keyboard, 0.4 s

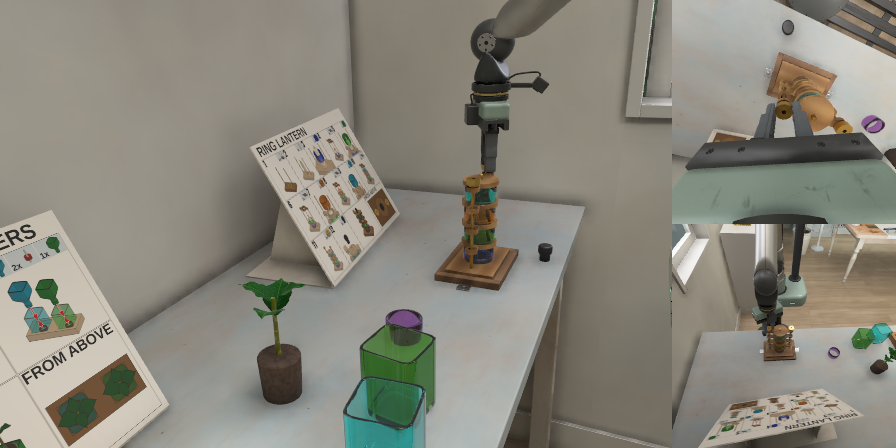R 275 291 1084, 0 100 0, -5 0 -100, 23. Base. Camera 489, -2 34 94, 100 6 0

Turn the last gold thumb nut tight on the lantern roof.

> z15
